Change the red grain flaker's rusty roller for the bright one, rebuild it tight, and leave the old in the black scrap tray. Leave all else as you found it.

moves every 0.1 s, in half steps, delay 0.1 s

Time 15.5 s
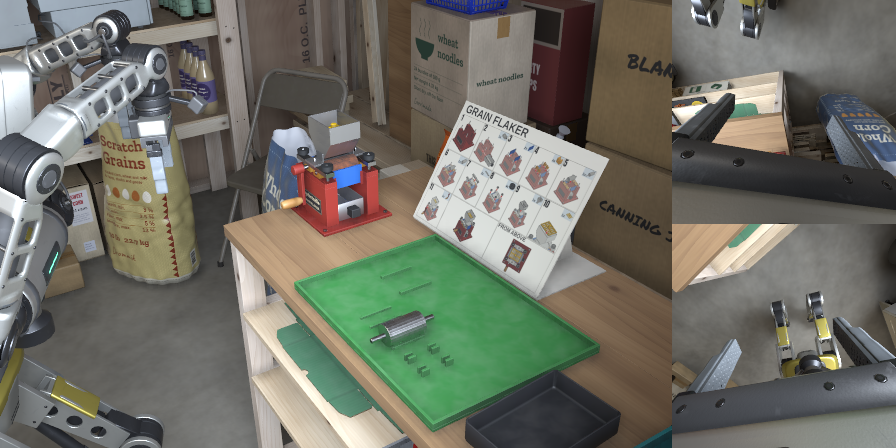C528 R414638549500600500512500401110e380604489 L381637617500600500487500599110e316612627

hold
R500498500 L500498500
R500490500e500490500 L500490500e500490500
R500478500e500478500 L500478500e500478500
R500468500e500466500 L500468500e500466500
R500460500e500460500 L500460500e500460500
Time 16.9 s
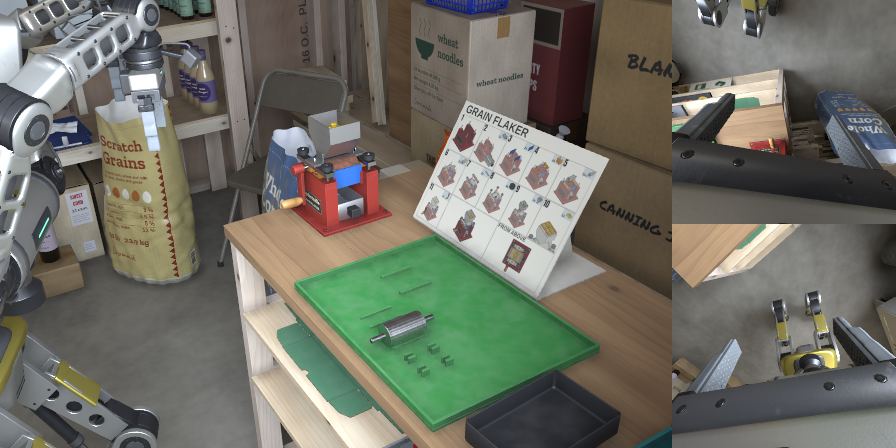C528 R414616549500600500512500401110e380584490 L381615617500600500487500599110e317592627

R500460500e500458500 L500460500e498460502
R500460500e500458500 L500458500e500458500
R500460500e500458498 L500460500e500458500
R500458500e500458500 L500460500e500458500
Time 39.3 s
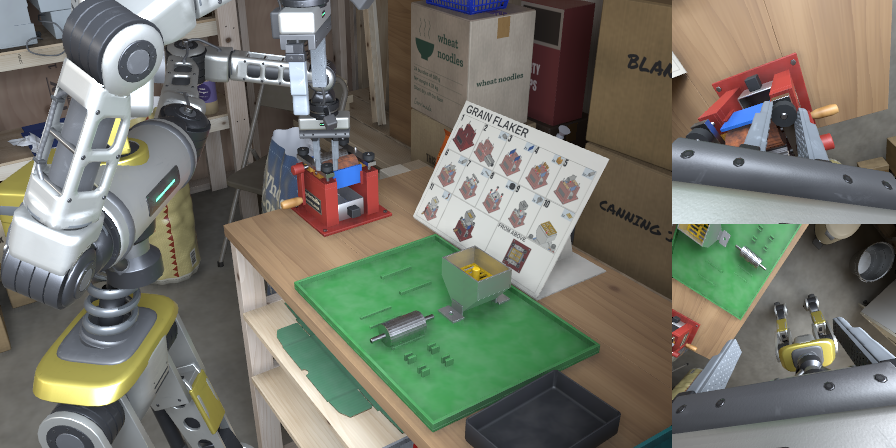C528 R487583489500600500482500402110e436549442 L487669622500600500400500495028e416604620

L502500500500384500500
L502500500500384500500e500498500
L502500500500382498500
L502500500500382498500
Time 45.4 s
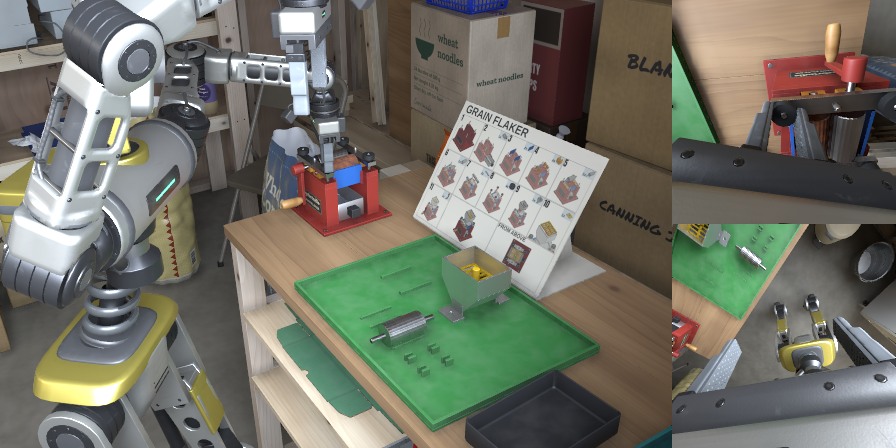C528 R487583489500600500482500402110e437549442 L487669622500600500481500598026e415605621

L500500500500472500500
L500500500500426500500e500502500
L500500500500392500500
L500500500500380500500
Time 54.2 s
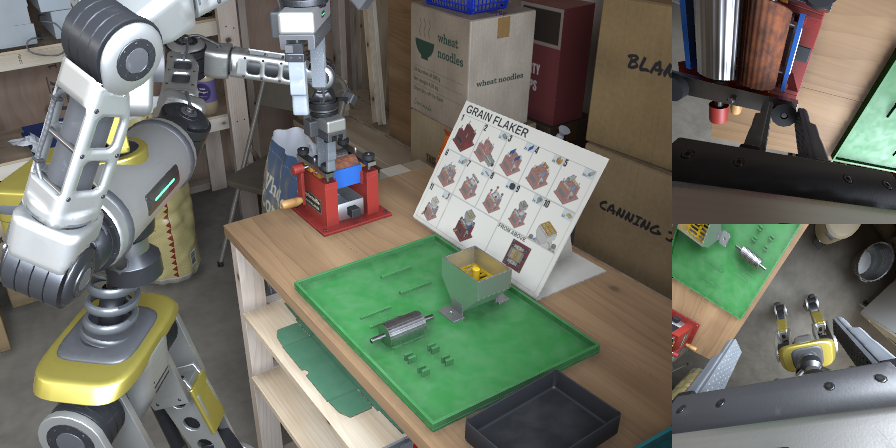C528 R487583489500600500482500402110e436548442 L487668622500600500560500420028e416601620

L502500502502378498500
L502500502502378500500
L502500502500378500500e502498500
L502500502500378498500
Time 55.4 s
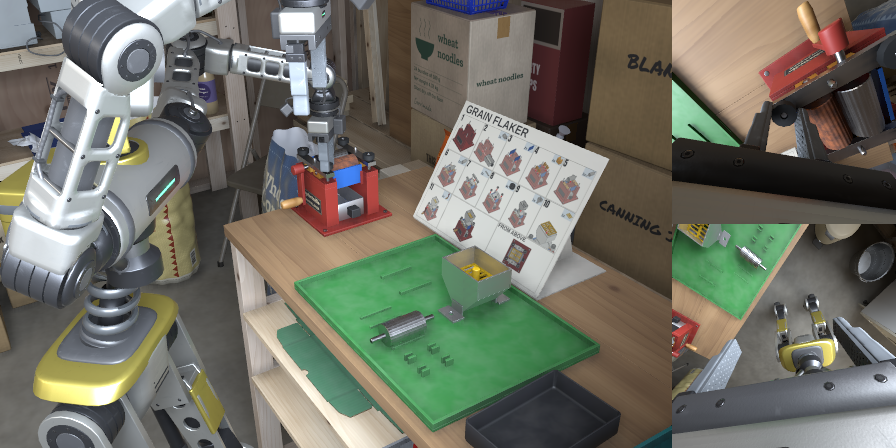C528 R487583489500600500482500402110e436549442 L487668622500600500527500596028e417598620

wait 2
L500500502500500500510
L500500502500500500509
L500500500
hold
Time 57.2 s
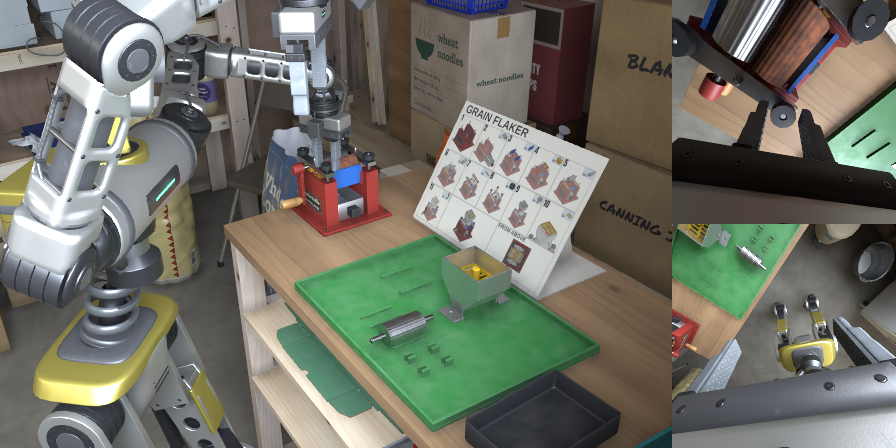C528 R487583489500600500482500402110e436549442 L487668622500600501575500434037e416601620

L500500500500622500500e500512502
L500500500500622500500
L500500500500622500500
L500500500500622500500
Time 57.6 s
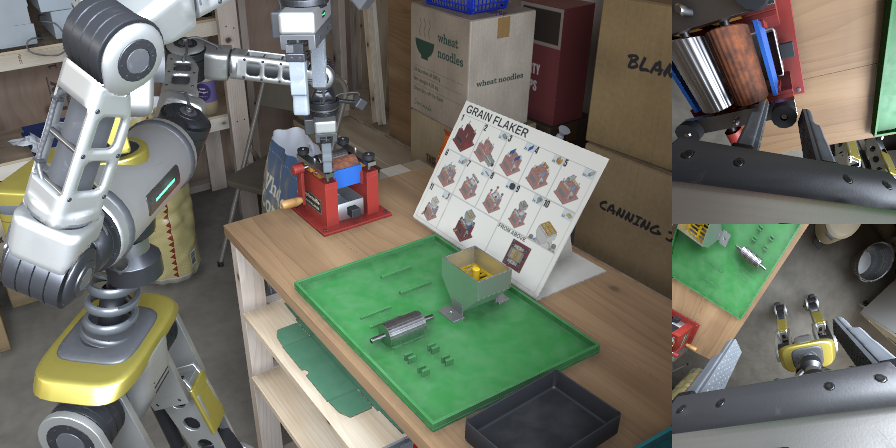C528 R487583489500600500482500402110e436549442 L487668622500600500495500400037e416602620

L500500500500620500500
L500500500500620500500e496508501
L500500500500622500500
L500500500500622500500
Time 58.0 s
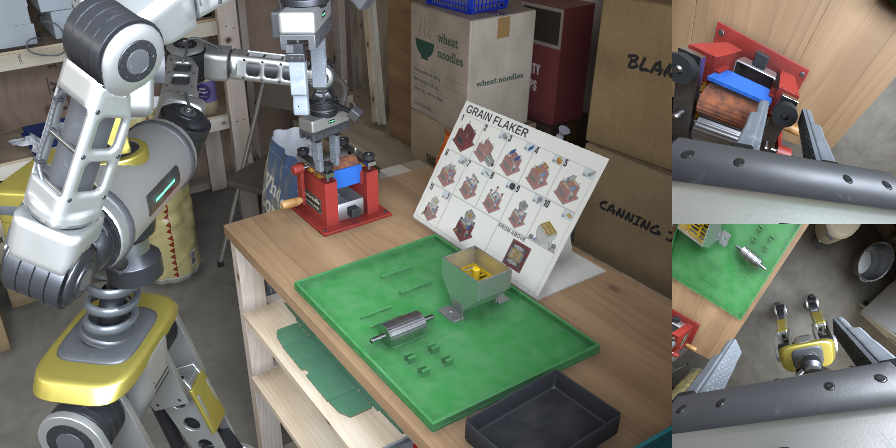C528 R487583489500600500482500402110e437549442 L487668622501600500419500441037e415603620

L500500500502622500500
L500500500502622500500e502508502
L500500500500622502500
L500500500500622502500
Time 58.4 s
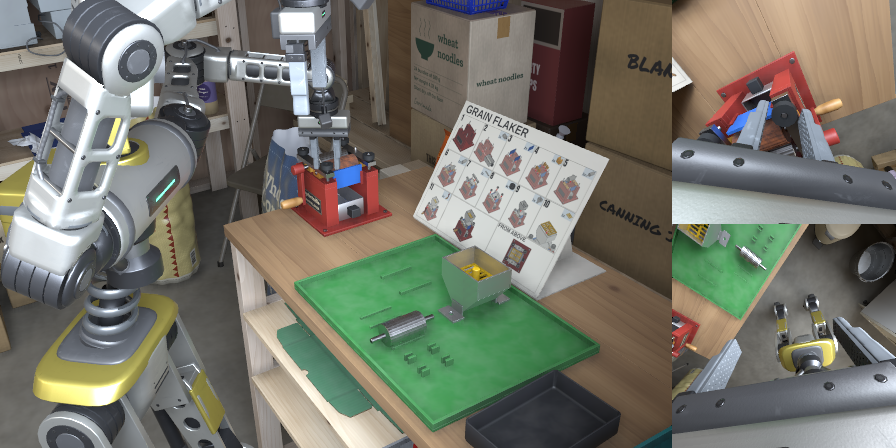C528 R487583489500600500482500402110e437549442 L487668622500600500404500527037e415604620

L500500500500620500500
L500500500500620500500e496506501
L500500500500614500500
L500500500500572500500
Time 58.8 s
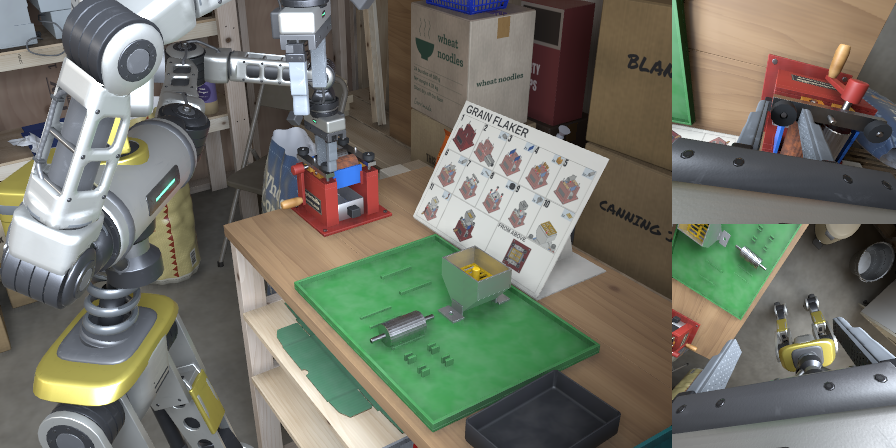C528 R487583489500600500482500402110e436549442 L487668622500600500460500592037e415605621

L500500500500526500500
hold
hold
L500500500500500500463
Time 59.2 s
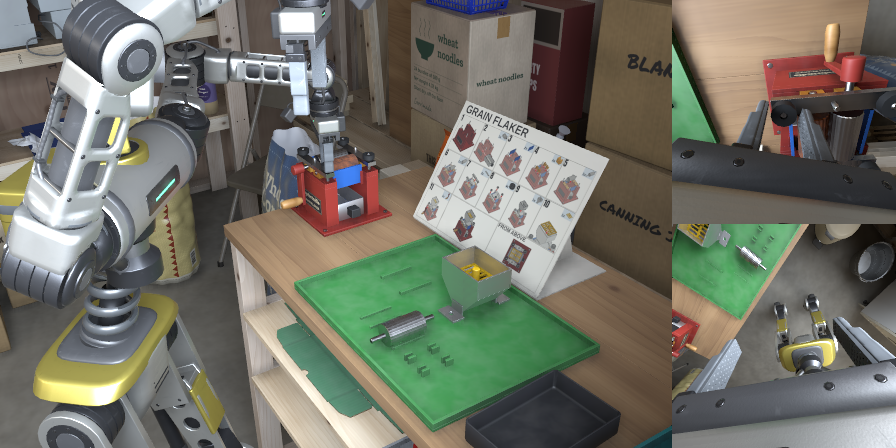C528 R487583489500600500482500402110e436549442 L487668622500600500480500598037e415605621

hold
hold
hold
L500500500500492500500
L500500500500450500500
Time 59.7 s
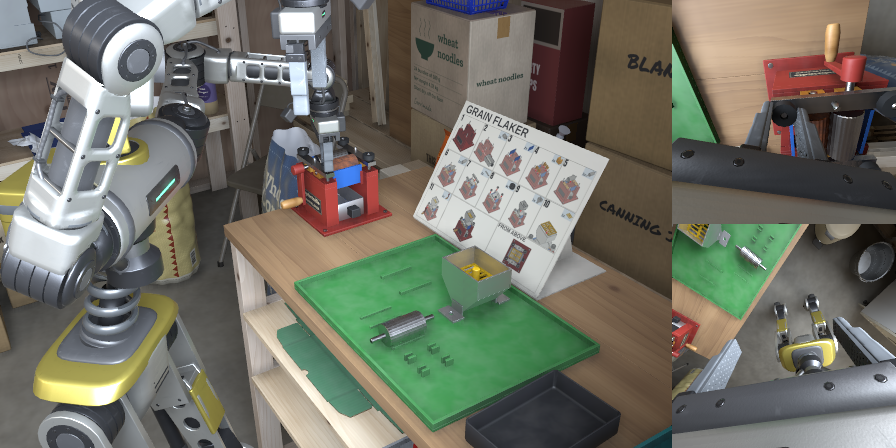C528 R487583489500600500482500402110e436549442 L487668622500600500481500598027e415605621

L500500500500406500500e498504500
L500500500500384500500
L500500500500380500500
L500500500500378500500
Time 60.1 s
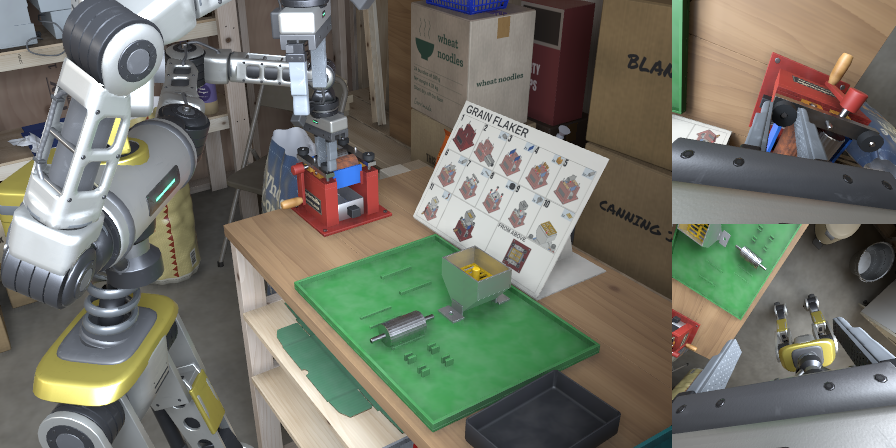C528 R487583489500600500482500402110e437549442 L487668622500600500431500572027e415605621

L500500500500378500500
L502500500500378500500e500498500
L502500500500378500500
L502500500500378498500
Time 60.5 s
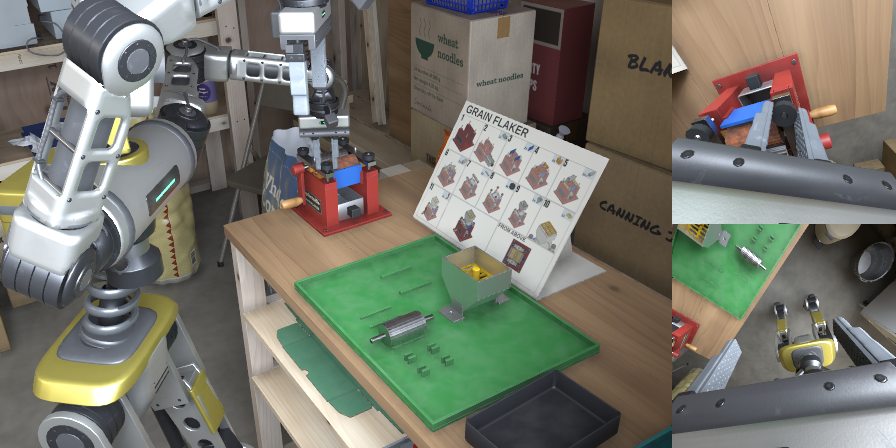C528 R487583489500600500482500402110e436549442 L487668622500600500400500491027e415603620

L502500500500378498500e502498500
L502500500500380498500
L502500500500380498500
L502500500500378498500e502498500
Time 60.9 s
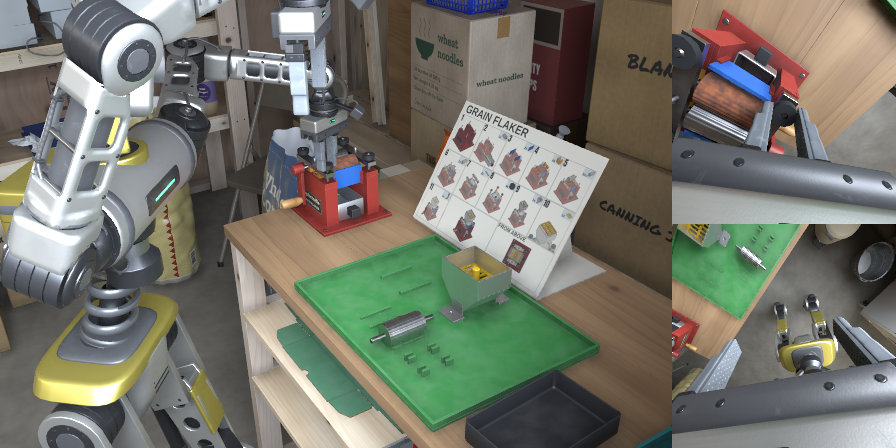C528 R487583489500600500482500402110e436549442 L487668622500600500445500417027e415603620

L502500500500378500500
L502500502500378498500
L502500502500378498500
L502500502500378498500e500500500
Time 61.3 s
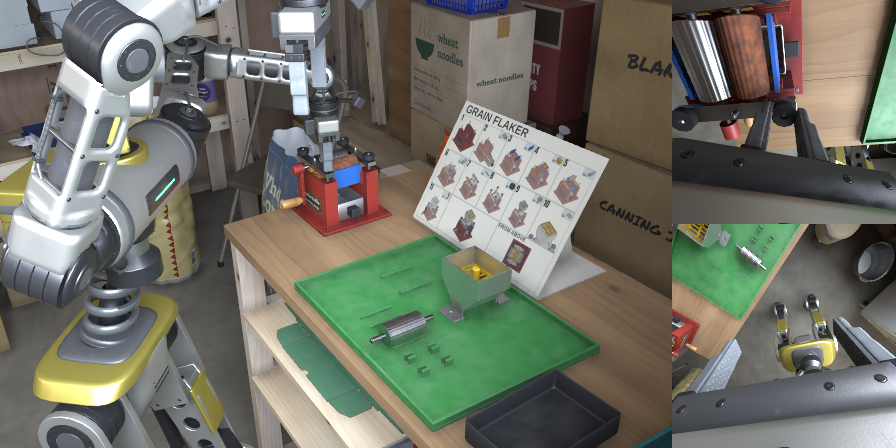C528 R487583489500600500482500402110e436549442 L487668622500600500530500405027e416601620

L502500502500378498500
L502500502500378498500
L502500502500378498500
L502500502500378498500e500494498
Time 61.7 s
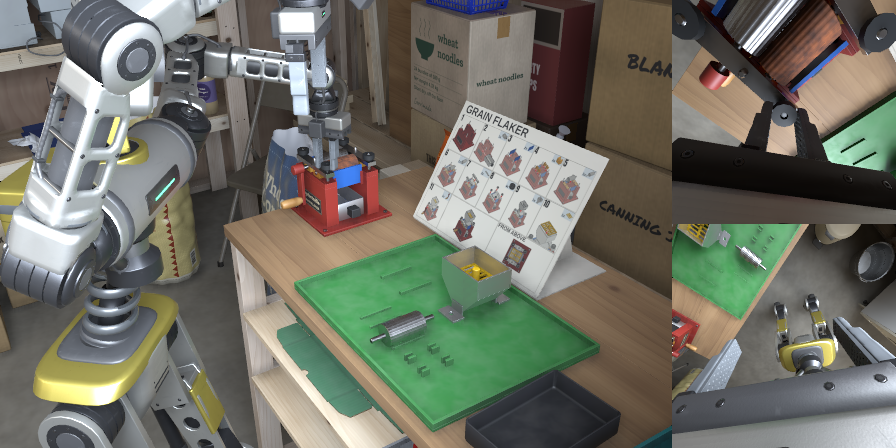C528 R487583489500600500482500402110e436548442 L487668622500600500593500464027e416600620

L502500502500378498500
L502500502500378498500e502500500
L500500502500378500500
L500500502502380500500
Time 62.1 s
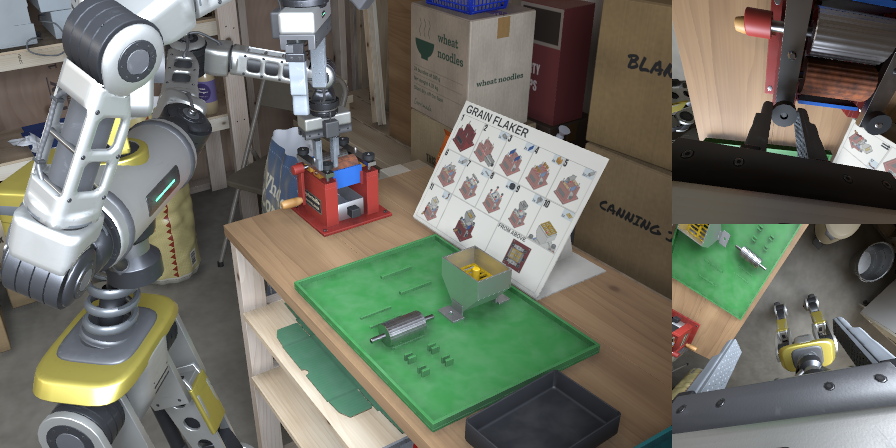C528 R487583489500600500482500402110e436549442 L487668622500600500586500551027e416599620

L500500502502388500500
L500500502500428500500
L500500502500472500500
hold
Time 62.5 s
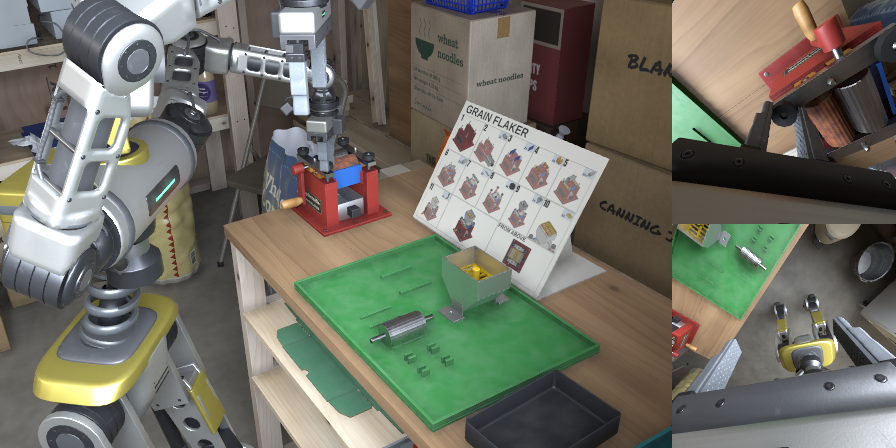C528 R487583489500600500482500402110e436549442 L487668622500600500529500596027e417598619

hold
L500500502502500500510
hold
hold
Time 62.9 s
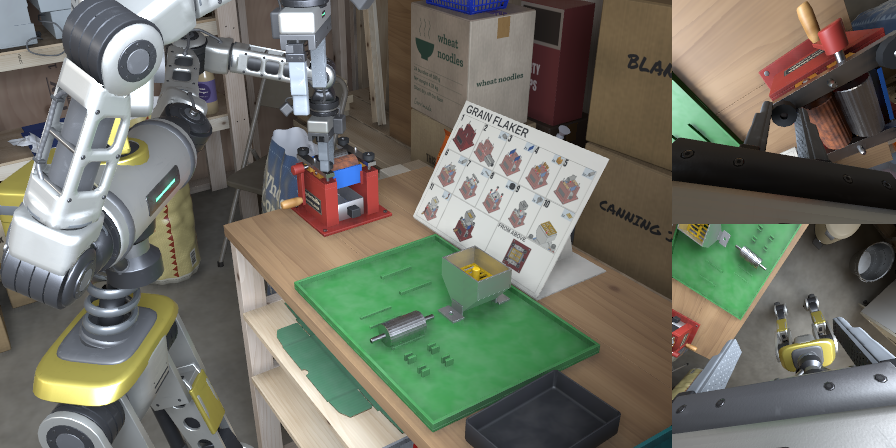C528 R487583489500600500482500402110e437549442 L487668622500600500526500596037e417597619

L500500498
L500500498500510500500
L500500500500550500500e496510503
L500500500500592500500
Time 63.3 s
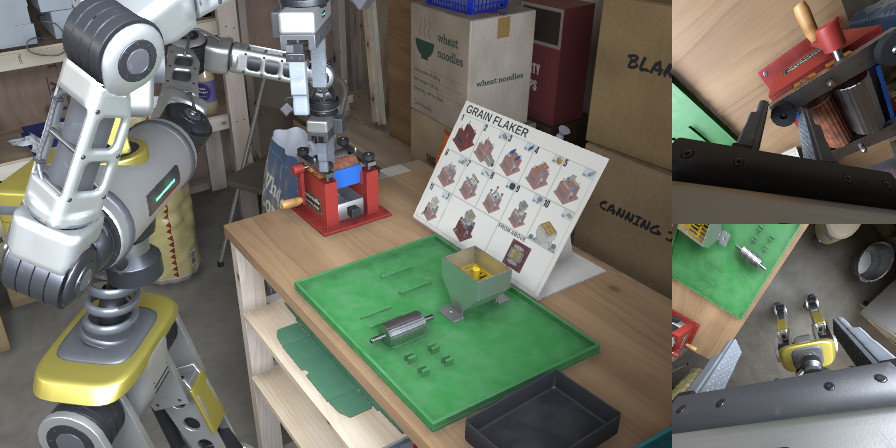C528 R487583489500600500482500402110e437549442 L487668622500600501533499594037e417597619

L500500500500614500500
L500500500500620500500
L500500500500620502500e498512502
L500500500500620502500
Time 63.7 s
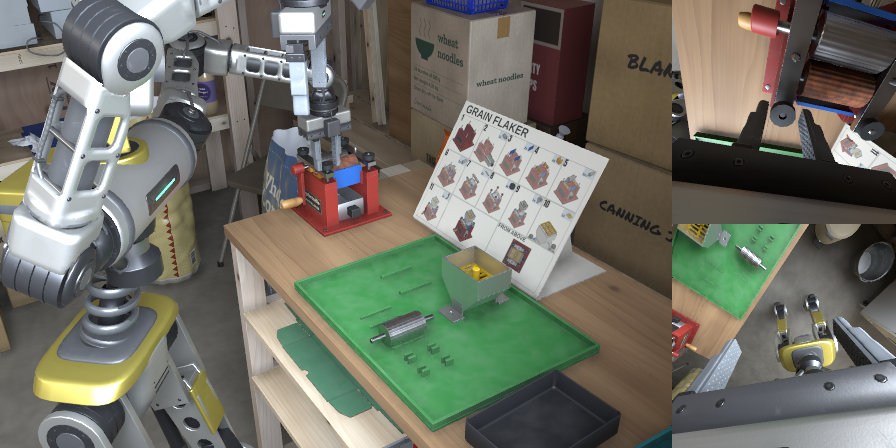C528 R487583489500600500482500402110e436548442 L487668622500600500592499539037e416599620

L500500500500620500500
L500500500500618500500
L500500500500618500500e496506501
L500500500500620500500
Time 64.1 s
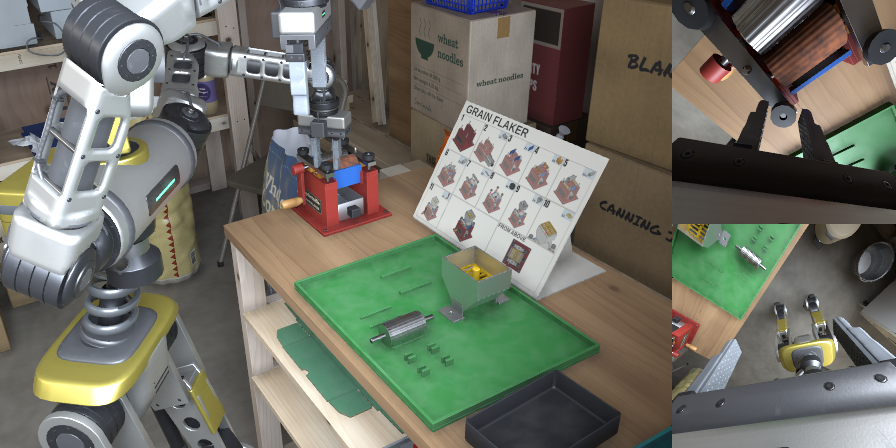C528 R487583489500600500482500402110e436549442 L487668622500600500589500454037e416600620

L500500500500620500500
L500500500500612500500
L500500500500570500500e498510502
L500500500500526500500
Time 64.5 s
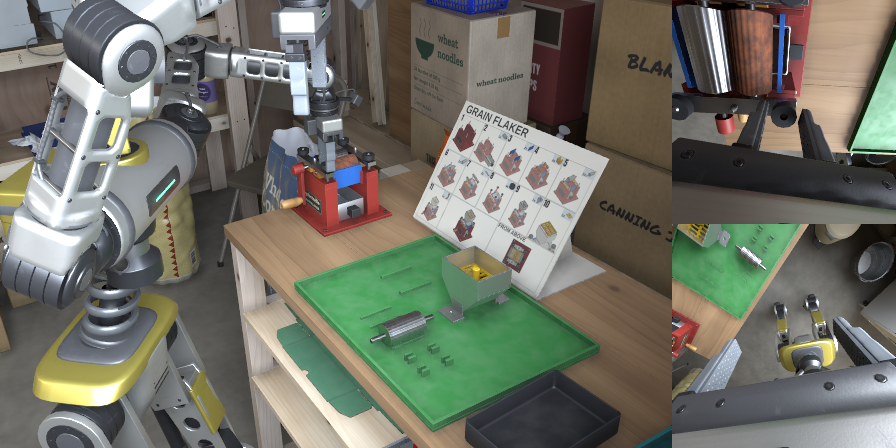C528 R487583489500600500482500402110e436549442 L487668622500600500527500404037e416601620

hold
hold
L500500500500500500463
hold
L500500500
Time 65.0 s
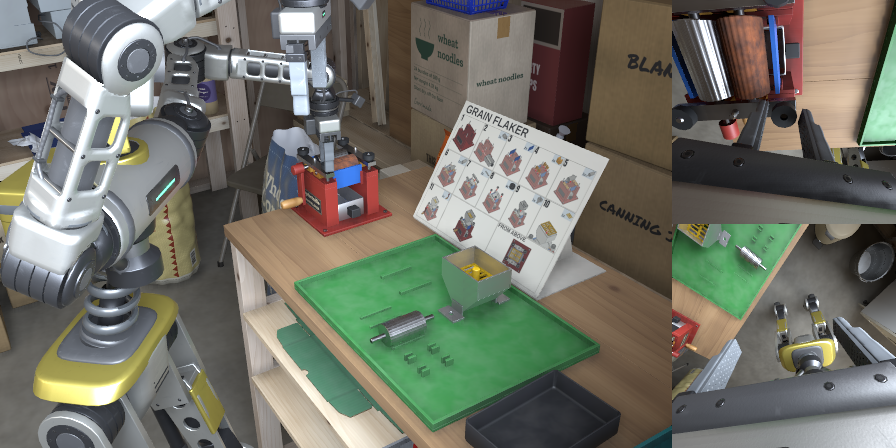C528 R487583489500600500482500402110e436549442 L487668622500600500522500403034e416602620

hold
L500500500500492500500
L500500500500450500500
L500500500500406500500
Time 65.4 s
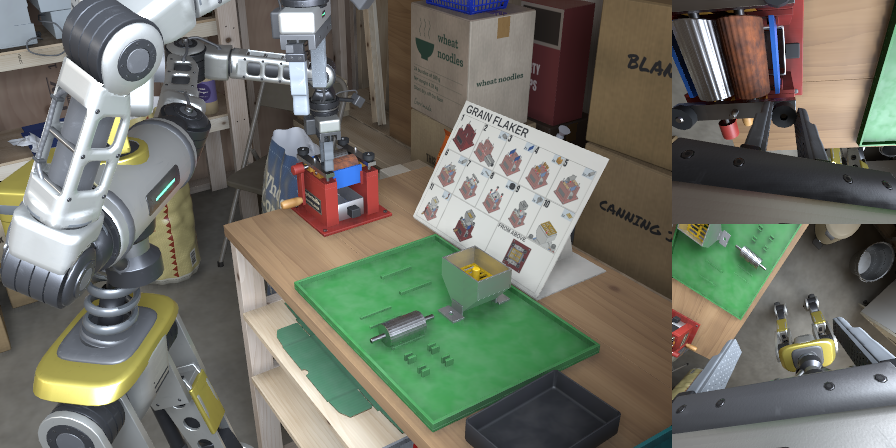C528 R487583489500600500482500402110e436549442 L487668622500600500524500403027e416602620

L500500500500384500500
L500500500500380500500
L500500500500380500500e500500500
L500500500500382500500
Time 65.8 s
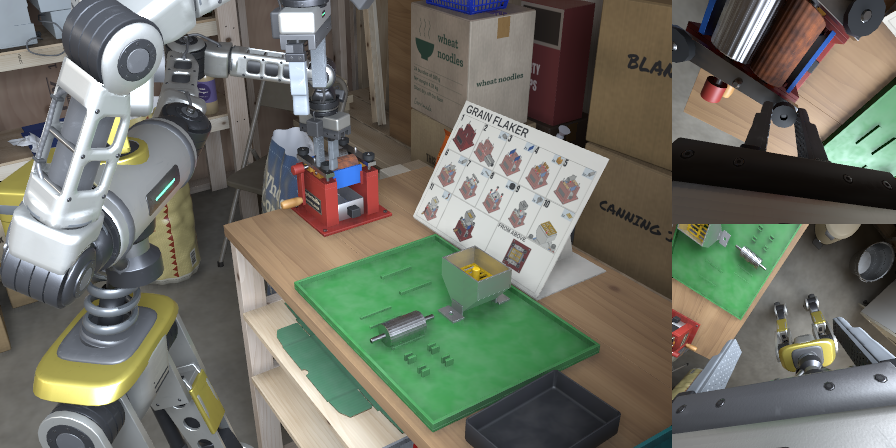C528 R487583489500600500482500402110e436549442 L487668622500600500585500447027e416600620

L502500500500380500500
L502500500500380500500
L502500500500380500500e502496500
L502498500500382500500
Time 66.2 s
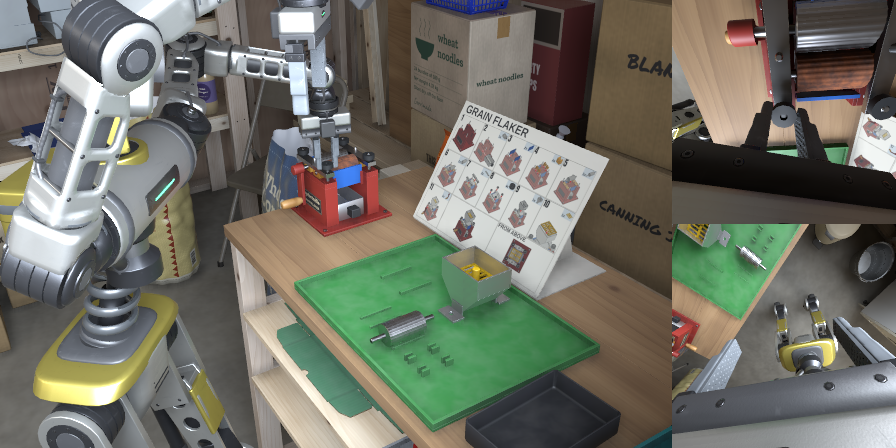C528 R487583489500600500482500402110e436549442 L487668622500600500595500532027e416599620

L502492500500390500500
L502486500500406500500
L502488500500444498500
L502494500500480498500
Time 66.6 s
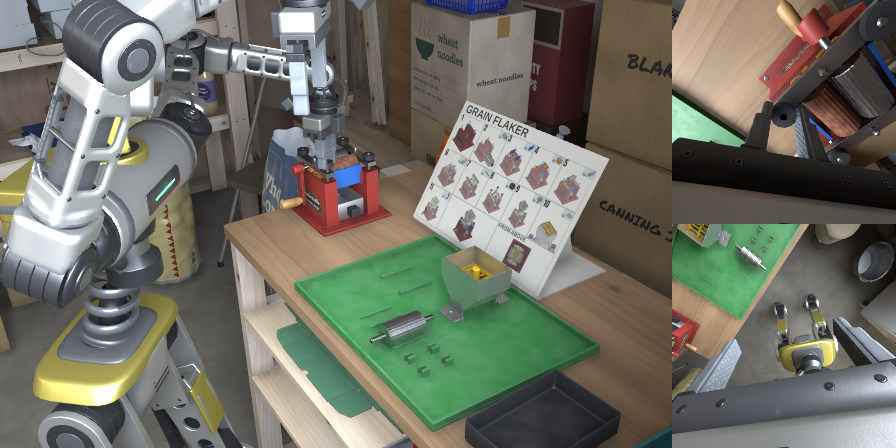C528 R487583489500600500482500402110e436549442 L487666622499600500544500590027e416598619

hold
L502500500500500500500
L502498500
L502488500500510500500e496506501
L501476496500524500500e494506501
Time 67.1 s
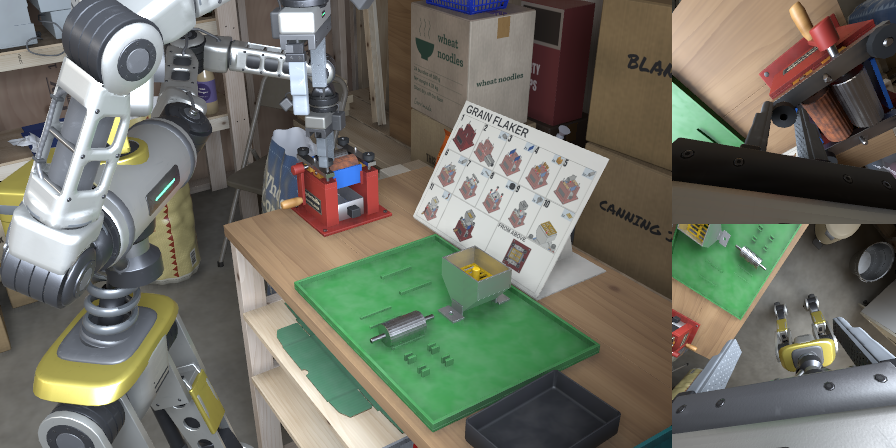C528 R487583489500600500482500402110e436549442 L487666622500600500535500594027e416597619

L503464479500546500500e496504501
L503462459500568500500e498502500
L508476424500586500500e509510503
L511496397500598500500e521518507
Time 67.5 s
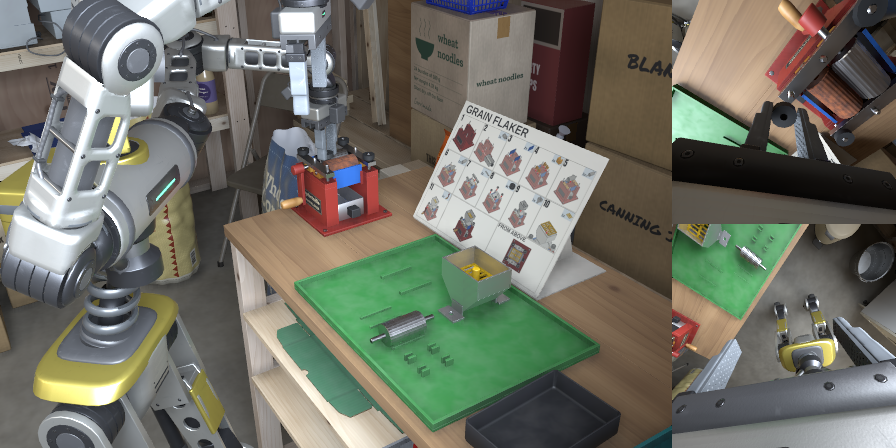C528 R487583489500600500482500402110e436549442 L487659618500600500563500578027e415598619

L513518384500604500500
L511534383500606500500
L511546385500604500500
L512552387500602500500
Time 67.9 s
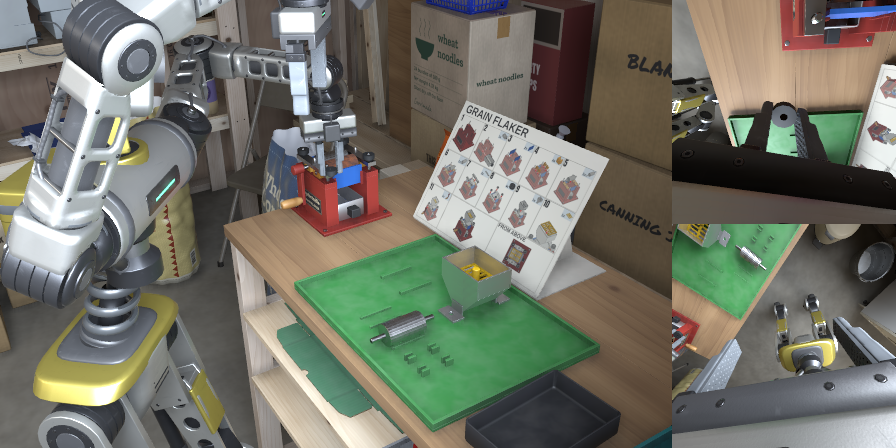C528 R487583489500600500482500402110e437549442 L490662594500600501599500513027e423603621

L512556389500602500500
L512556391500604500500
L510558391498602500500
L510558391500602500500
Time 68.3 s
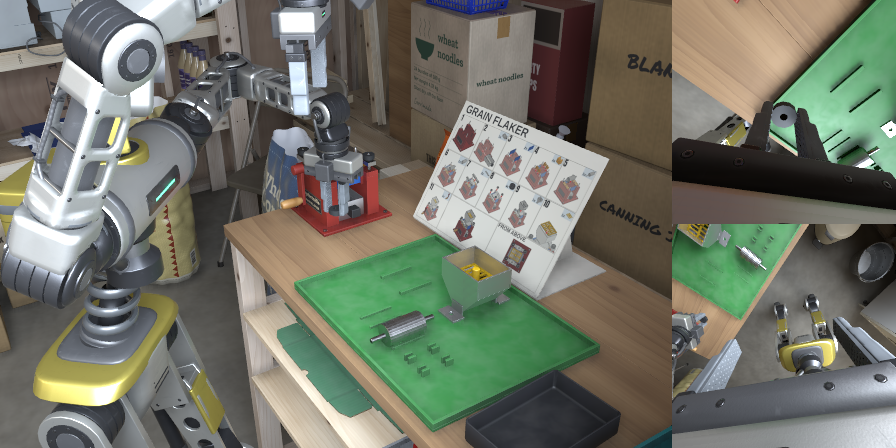C528 R487583489500600500482500402110e436549442 L492673571500600501580500441027e440614620

L511560393500602500500e594580456
L510562401500602500500e585572447
L509568421500596500500e563560453
L505574444500588500500e538550463
